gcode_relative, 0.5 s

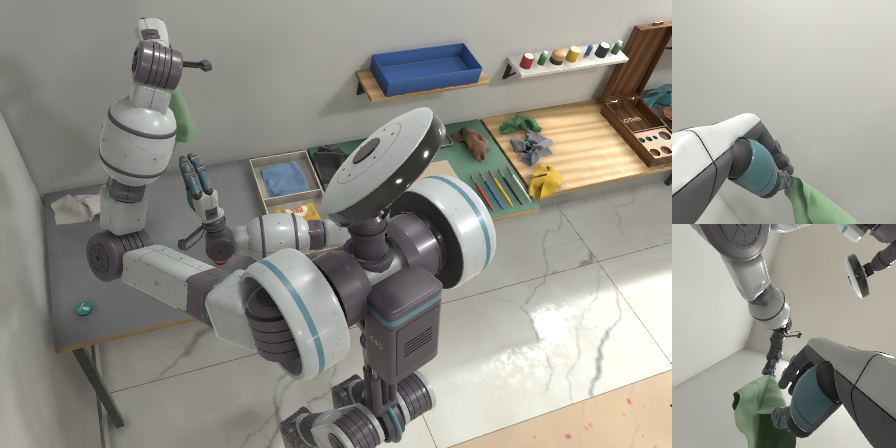R 651 119 381, 85 -2 53, -53 1 85, 30, tips 21 33 153, 30 83 154, 6 83 154. L 740 119 660, 48 -12 -87, -85 20 -49, 0, tips 20 -49 154, 30 -64 155, 4 -58 153. Base. Camera -381 511 1531, 45 -42 -78, -58 -81 10

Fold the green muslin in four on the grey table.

T1 G91 G1 X0.0 Y0.0 Z0.0 A0.0 B0.0 C0.0 S30.1
